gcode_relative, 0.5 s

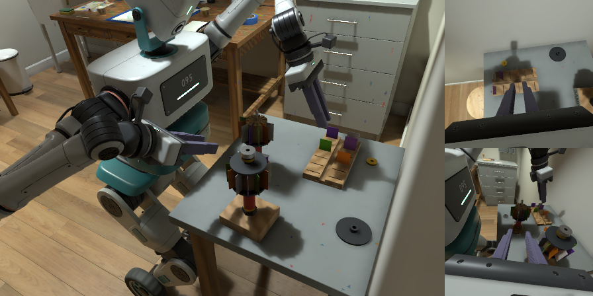R 306 -158 184, 21 81 -54, 97 -25 0, 36. L 498 104 149, 42 1 -91, 4 -100 0, 20. Base. Camera 686 -653 652, -44 65 -61, 85 51 -7

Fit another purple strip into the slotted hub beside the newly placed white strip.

T2 G91 G1 X73.9 Y67.9 Z-41.7 A-0.1 B0.3 C-1.1 S20.0
